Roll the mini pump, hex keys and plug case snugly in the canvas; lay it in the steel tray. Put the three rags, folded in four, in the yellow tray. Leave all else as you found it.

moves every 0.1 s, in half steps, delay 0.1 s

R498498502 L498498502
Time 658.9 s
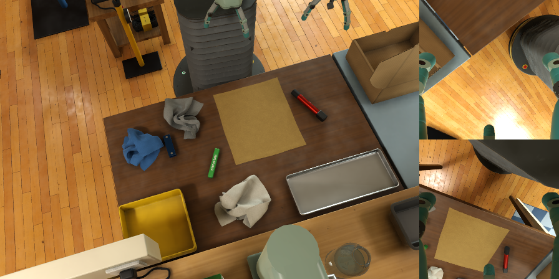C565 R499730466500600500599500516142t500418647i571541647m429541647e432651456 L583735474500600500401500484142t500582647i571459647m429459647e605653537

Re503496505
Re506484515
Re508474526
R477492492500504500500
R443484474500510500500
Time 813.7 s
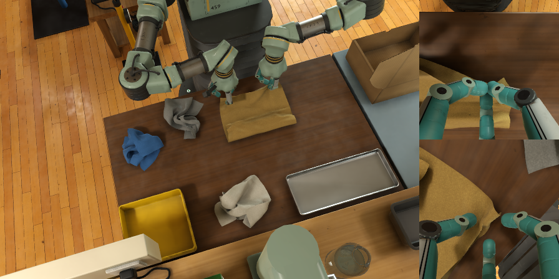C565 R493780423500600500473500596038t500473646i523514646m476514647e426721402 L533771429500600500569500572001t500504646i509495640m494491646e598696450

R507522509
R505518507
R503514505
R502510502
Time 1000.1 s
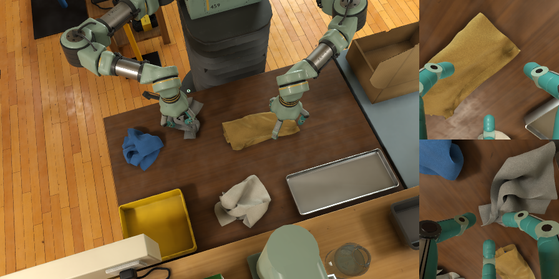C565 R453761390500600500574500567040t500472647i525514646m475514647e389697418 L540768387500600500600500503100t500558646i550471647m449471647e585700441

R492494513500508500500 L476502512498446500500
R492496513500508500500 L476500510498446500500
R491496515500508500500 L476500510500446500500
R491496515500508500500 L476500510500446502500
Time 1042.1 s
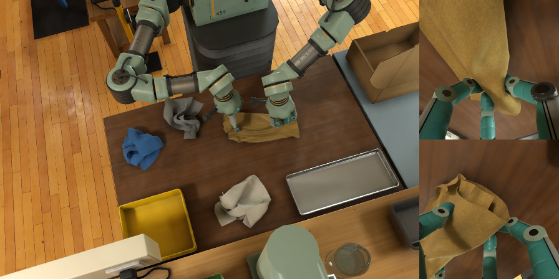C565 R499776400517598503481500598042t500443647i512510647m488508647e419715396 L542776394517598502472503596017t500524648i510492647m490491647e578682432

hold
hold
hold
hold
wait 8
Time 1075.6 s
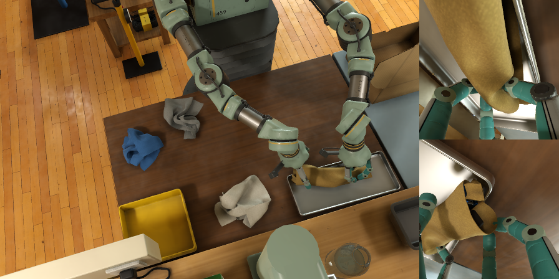C565 R553779353533594503476505597056t500419646i511507647m488507647e483723402 L597782343524591466471540587018t500522647i511490648m490490647e590711432

hold
hold
hold
hold
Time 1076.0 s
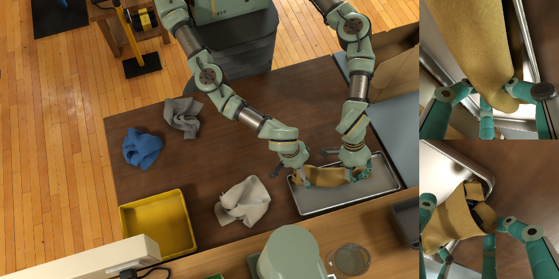C565 R553779353533594503476505597056t500419646i511507647m488507647e483723402 L597782343524591466471540587018t500522647i511490648m490490647e590711432

hold
hold
hold
hold
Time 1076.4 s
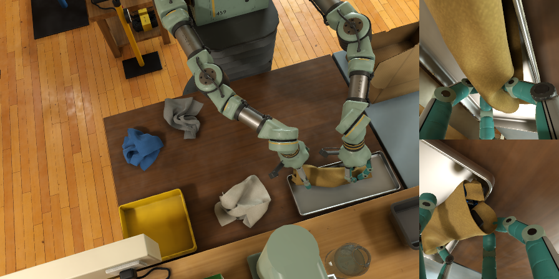C565 R553779353533594503476505597056t500419646i511507647m488507647e483723402 L597782343524591466471540587018t500522647i511490648m490490647e590711432

hold
hold
hold
hold
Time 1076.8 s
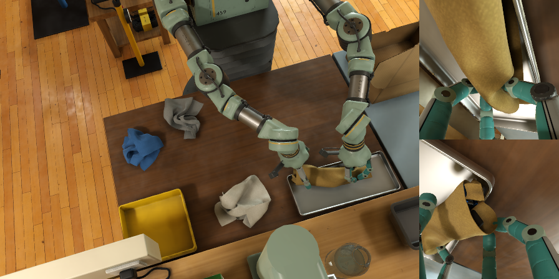C565 R553779353533594503476505597056t500419646i511507647m488507647e483723402 L597782343524591466471540587018t500522647i511490648m490490647e590711432

hold
hold
hold
hold
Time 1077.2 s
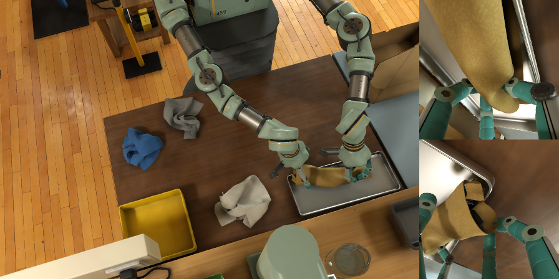C565 R553779353533594503476505597056t500419646i511507647m488507647e483723402 L597782343524591466471540587018t500522647i511490648m490490647e590711432

hold
hold
hold
hold
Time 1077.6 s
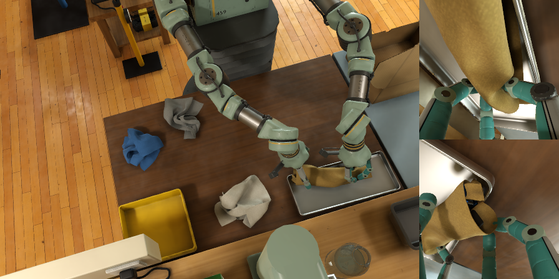C565 R553779353533594503476505597056t500419646i511507647m488507647e483723402 L597782343524591466471540587018t500522647i511490648m490490647e590711432

hold
hold
hold
hold
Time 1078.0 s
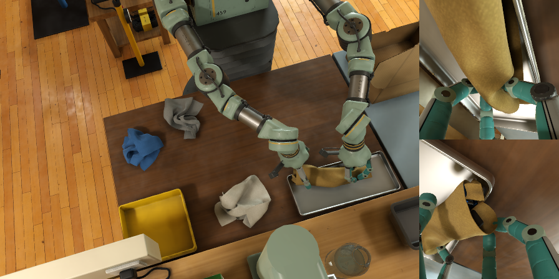C565 R553779353533594503476505597056t500419646i511507647m488507647e483723402 L597782343524591466471540587018t500522647i511490648m490490647e590711432

hold
hold
hold
hold
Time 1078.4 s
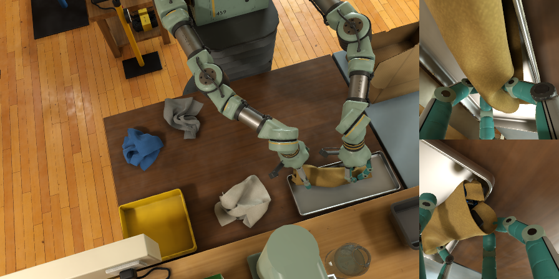C565 R553779353533594503476505597056t500419646i511507647m488507647e483723402 L597782343524591466471540587018t500522647i511490648m490490647e590711432

hold
hold
hold
hold
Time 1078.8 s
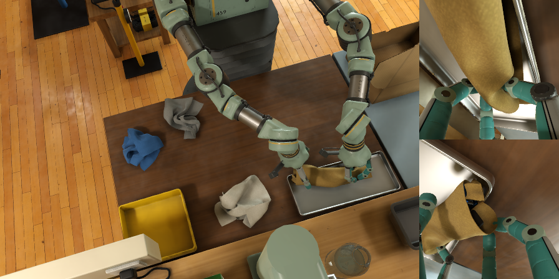C565 R553779353533594503476505597056t500419646i511507647m488507647e483723402 L597782343524591466471540587018t500522647i511490648m490490647e590711432

hold
hold
hold
hold
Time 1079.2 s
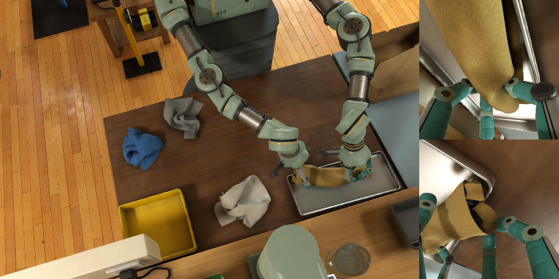C565 R553779353533594503476505597056t500419646i511507647m488507647e483723402 L597782343524591466471540587018t500522647i511490648m490490647e590711432

hold
hold
hold
hold
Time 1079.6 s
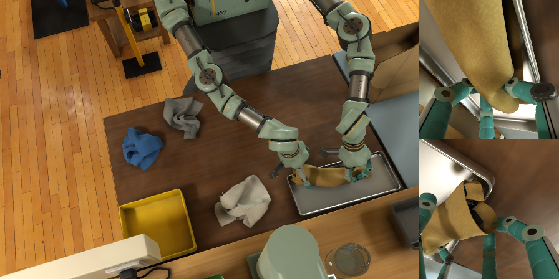C565 R553779353533594503476505597056t500419646i511507647m488507647e483723402 L597782343524591466471540587018t500522647i511490648m490490647e590711432

hold
hold
hold
hold
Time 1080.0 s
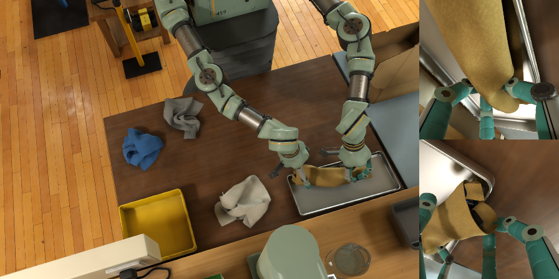C565 R553779353533594503476505597056t500419646i511507647m488507647e483723402 L597782343524591466471540587018t500522647i511490648m490490647e590711432

hold
hold
hold
hold
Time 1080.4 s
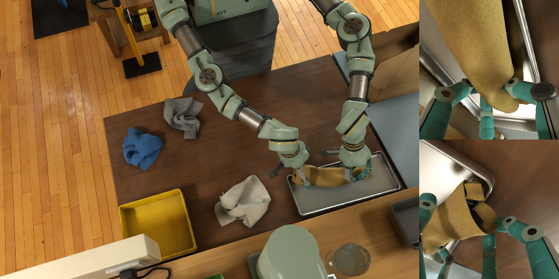C565 R553779353533594503476505597056t500419646i511507647m488507647e483723402 L597782343524591466471540587018t500522647i511490648m490490647e590711432

hold
hold
hold
hold
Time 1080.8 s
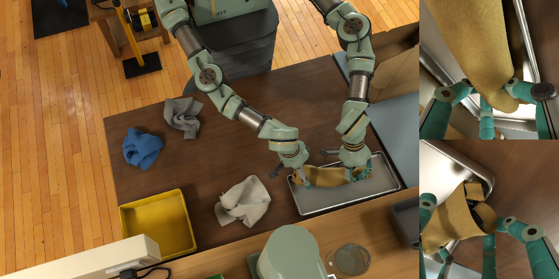C565 R553779353533594503476505597056t500419646i511507647m488507647e483723402 L597782343524591466471540587018t500522647i511490648m490490647e590711432

hold
hold
hold
hold
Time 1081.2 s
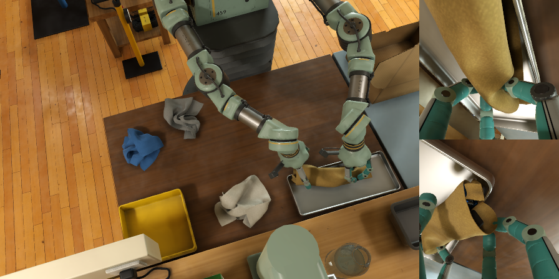C565 R553779353533594503476505597056t500419646i511507647m488507647e483723402 L597782343524591466471540587018t500522647i511490648m490490647e590711432

hold
hold
hold
hold
hold
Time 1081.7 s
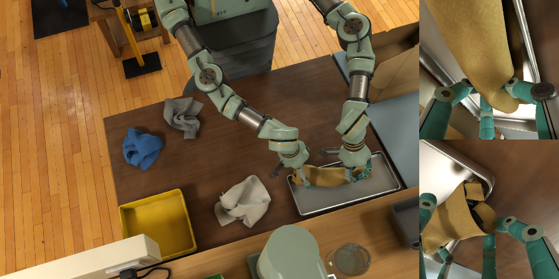C565 R553779353533594503476505597056t500419646i511507647m488507647e483723402 L597782343524591466471540587018t500522647i511490648m490490647e590711432

hold
hold
hold
hold
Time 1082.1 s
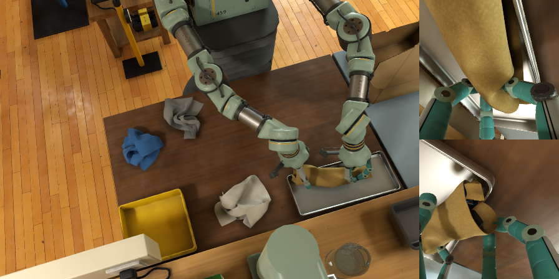C565 R553779353533594503476505597056t500419646i511507647m488507647e483723402 L597782343524591466471540587018t500522647i511490648m490490647e590711432

hold
hold
hold
hold
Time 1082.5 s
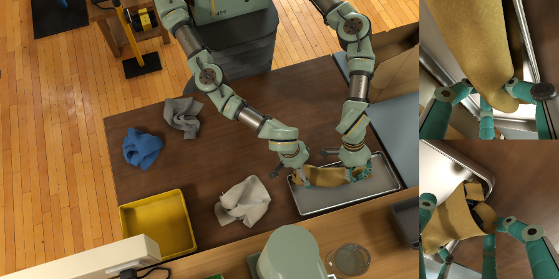C565 R553779353533594503476505597056t500419646i511507647m488507647e483723402 L597782343524591466471540587018t500522647i511490648m490490647e590711432

hold
hold
hold
hold
